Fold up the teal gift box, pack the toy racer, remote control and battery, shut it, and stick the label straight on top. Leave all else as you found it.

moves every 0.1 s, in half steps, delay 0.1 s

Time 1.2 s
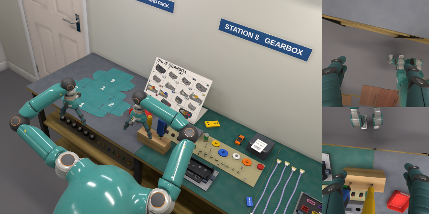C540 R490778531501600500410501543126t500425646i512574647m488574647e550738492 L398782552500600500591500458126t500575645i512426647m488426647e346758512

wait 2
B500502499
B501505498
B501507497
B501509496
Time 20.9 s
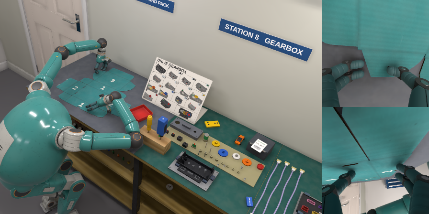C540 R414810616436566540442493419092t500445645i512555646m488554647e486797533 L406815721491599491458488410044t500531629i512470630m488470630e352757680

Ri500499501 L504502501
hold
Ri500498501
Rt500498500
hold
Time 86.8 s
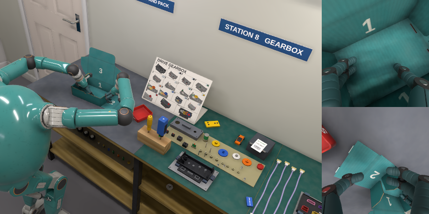C540 R447799615478596519408486464044t500468631i512529631m488529631e471753531 L400811651531591528557505418084t500550645i512450647m488449646e309760652

R509518492506436475500
R509518492505436476500
R509518492503436477500 Lt500502500m500502501
R509518489502436479500
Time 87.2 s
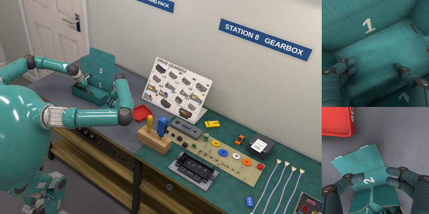C540 R449803613488598515434504425043t500469630i512529630m488530631e471754532 L400811651532591528557505418084t500551645i512450647m488449646e309761652

R507516487499436479500e500494500
R509514489499440479500 Lt500502501
R507508493499462487500
Lm500502501
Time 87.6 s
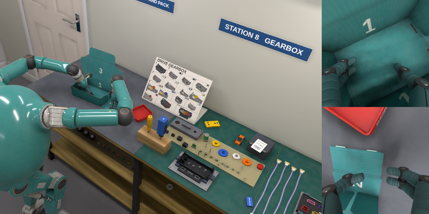C540 R451806609499599512480511403044t500469630i512530631m488530631e471754531 L400811651531591528557505418084t500551645i512450647m488449646e309760652

R501502501
hold
Lm500502501
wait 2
R503502503
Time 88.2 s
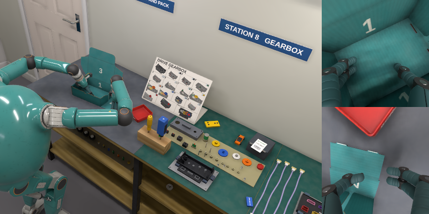C540 R451806609499599511482511402044t500469630i512530631m488530631e471754531 L400811651531591528557505418084t500551646i512450647m488450647e309760652

hold
Lm500502501
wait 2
R508526503 L500524500
R513546504 L500528500499500501500
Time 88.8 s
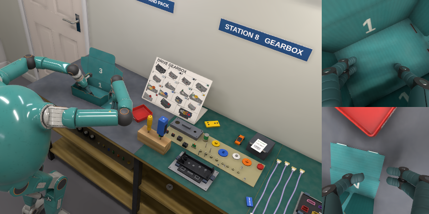C540 R452807610499599511482511402044t500469630i512530631m488530631e471755531 L400811651531591528557505418084t500551646i512450647m488450647e309760652

R510544502 Lt500503500
R504528501 L499528501m500503501
R503514503501500499500
hold
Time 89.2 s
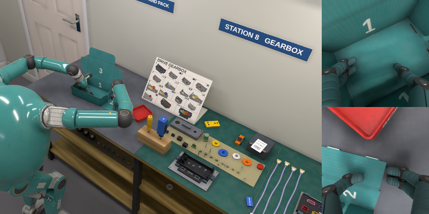C540 R453814610499599511482511402044t500469630i512530630m488530631e471757531 L400811651532591528557505418084t500551646i512450647m488449646e309761652

hold
R503502506i500501501 L500530500m500503501
R504500507 L500532500
R507500513
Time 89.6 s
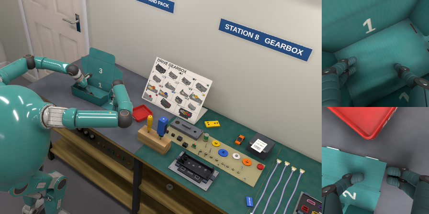C540 R453814610499599512482511402044t500469630i512530630m488530631e471757531 L400811651532591528557505418084t500551645i512450647m488449646e309761652

R508500517
R508500514
R505502509
Ri500495500
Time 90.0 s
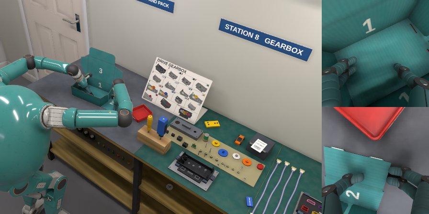C540 R454814612499599511482511402046t500469630i512534631m488530631e471758533 L400811651532591528557505418084t500551645i512450647m488449646e309761652

Lt500504500m500504502
R504502504501500499500i500494499
R503496503506500486500i500493499
R500490503509498472500i500492499
R499488504502496459500i500492498
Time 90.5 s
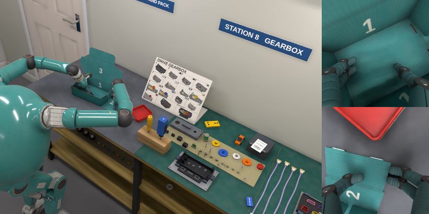C540 R454813612503599513482513403046t500469630i512534631m488530631e471757533 L400811651532591528558505418084t500551645i512450647m488449647e309761652

R497492506494496450500i500492498
R497496508484500443500i500492498
R498498510481508443500e474508594 Lm500504501
R505494511497532456500i500492497e477482577
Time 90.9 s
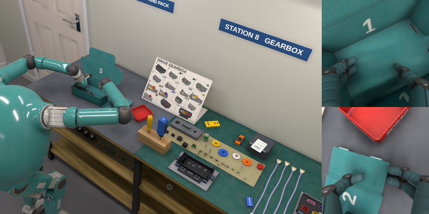C540 R454812611536593509488514402045t500469630i512532631m488530631e470759542 L400811651532591528558505418084t500551645i512450647m488449647e309761652

R515488510520554469500i500491497e485460548
R518484505533566482500e490448530
R517482497534564489500e496452513
R517488495527554499500e500472500
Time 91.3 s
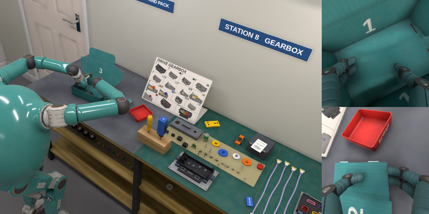C540 R456809611559581498456529415045t500469629i512529630m488534631e466750554 L400811651532591528558505419084t500551645i512450647m488450646e309760652

R519492493517540506500m500496499
R520494495511532509500i500499500m500494499
R518492496510528510500i500505501m500492498
R516480502511526517500i500506502
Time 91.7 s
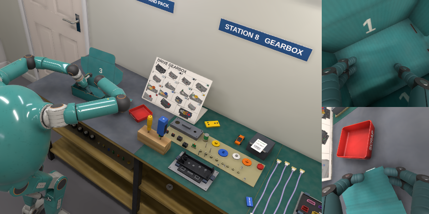C540 R459807609555583492435536433044t500469629i512524629m488535631e466749552 L400811651532591528558505419084t500551645i512450647m488450646e309761652

R514466506511526526500m500490498
R508454514511524534500 Lt500503501
R500448520515522538500m500489497
R485444525516526537500m500488497
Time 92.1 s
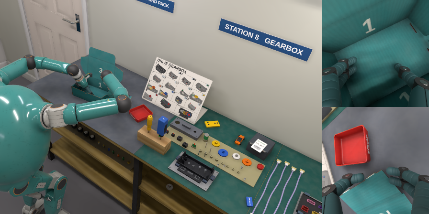C540 R460800609534593490417525450046t500469629i512530631m488535632e468745546 L400811651532590529558505419085t500552646i512450647m488450646e309761652

R473446526515534533500m500488497
R467460529514538529500
R468474528512540530500m500490496
R478486524512538536500 Lt500501500m500505501
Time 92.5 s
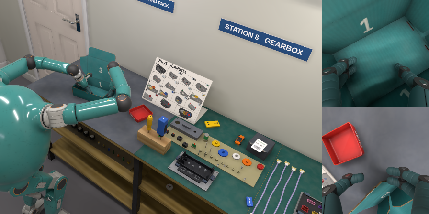C540 R453791613511599494404509472043t500469630i512530631m488529631e468743547 L400811651532590529558505419086t500553646i512450647m488449647e309761652

R487494521515534541500e508500473
R491502517516530543500e509506466 Lt500499500
R491504517518530544500m500496499e511518462 Lm500506501
R493506515518528544500m500497499
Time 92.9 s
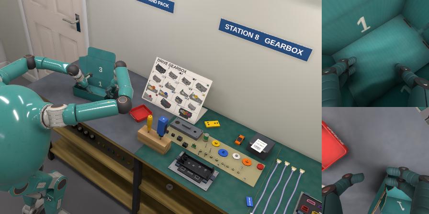C540 R449790616482598505402482494042t500469629i512530631m488526629e470745540 L401811652532590529558505419087t500554646i512450647m488449647e309760652

R491506517516530546500m500499500 Lt500498500
R484506521513530546500m500500501 Lm500507501
R477510522510528545500m500502501 Lt500498500
R468514522506526547500m500503502 Lt500498500
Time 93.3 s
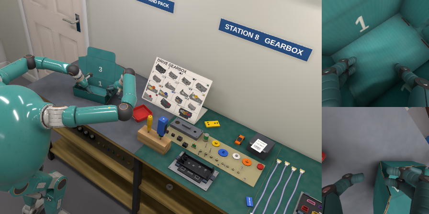C540 R444791618454586521413451509041t500469630i512530631m488525628e471749532 L401811652532590529558505419086t500552645i512450647m488449646e309761652

R460516522503524550500m500504502
R454516519503520550500m500504501e502528484 Lm500507502
R452516516503518550500
R445516517502512548500 Lt500497501m500508502
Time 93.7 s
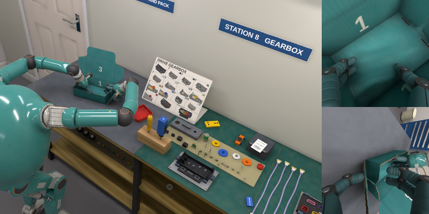C540 R435793623431565533438424519042t500470628i512530631m488529630e472755529 L400811652532590529558505419086t500553645i512450647m488449646e309761652

R439524517499504542500t500496503
R456514515490496513500
R476514509476490478500 Lt500497500
R476516509470488463500 Lm500509501
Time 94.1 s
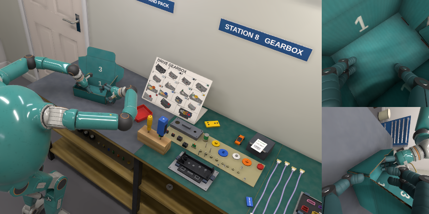C540 R427794625421550535455414522046t500468628i512530631m488533630e471761531 L400811651532590528558505419085t500552646i512450647m488448647e309761652

R476516509470488463500t500500503m500497501
R481516507478492477500m500496500
Rt500502504 Lm500510501
Rt500503502i500498500
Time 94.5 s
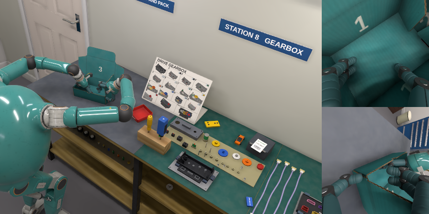C540 R425795626435573519433433532049t500466628i512530631m488533631e470755541 L400811652532590528558505419085t500552645i512450647m488448647e309761652

Rt500505500i500497499
R493518507494496500500
R509528527483482477500e479494570
R526540544473468451500 Lm500511501
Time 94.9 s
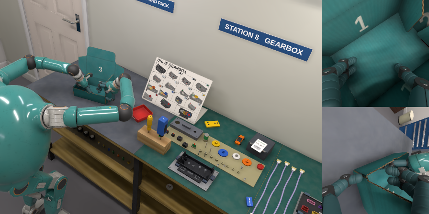C540 R425796626437576516430436531047t500466628i512527630m488533630e468754547 L400811652532590529558505419085t500552645i512450647m488449647e309761652

R529550544460474444500 Lt500497501
R515560521446484447500
R506548506448492455500
R506540500454496464500
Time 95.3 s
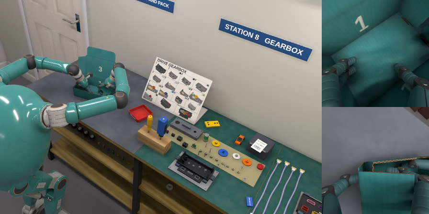C540 R430805631471594484407476529045t500467629i512527630m488532630e457752570 L400811652532590528558505419085t500552646i512450647m488449647e309760652

R510536499458498477500t500506499i500497499m500495499 Lt500496500
R510532499463498485500t500504500i500497500e447502557 Lm500511501
R510522499479498493500e467494535
R511514500493500496500e488494511
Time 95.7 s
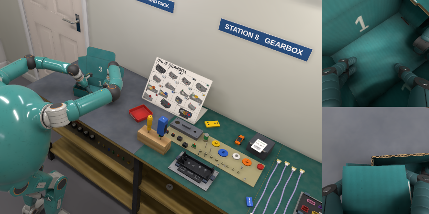C540 R431810631485590458405498530037t500472628i512525629m488528630e448752582 L400811652532590529558505419085t500552646i512450647m488450646e309761652

R513516499i500499500
Lt500495500
R511514497
hold
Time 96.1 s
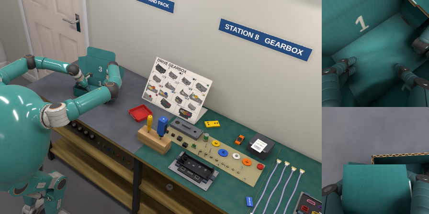C540 R432810630486590459404499529036t500473629i512524630m488529630e448751582 L400811652532590529558505419085t500552645i512450647m488450646e309760652

R510512499m500497500
R510510499 Lt500494500
R510508499
R510506499
hold
Rm500498500
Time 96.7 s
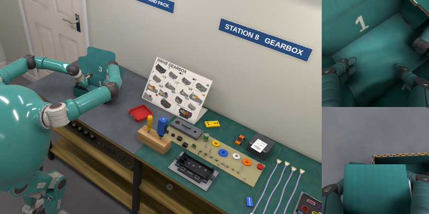C540 R432810630487590458404499529036t500473629i512524630m488528630e448751582 L400811652532590529558505419085t500552645i512450647m488450646e309760652

Lt500493500
hold
hold
L494534494
R510506499 L494536494
Lt500494501
R508506500
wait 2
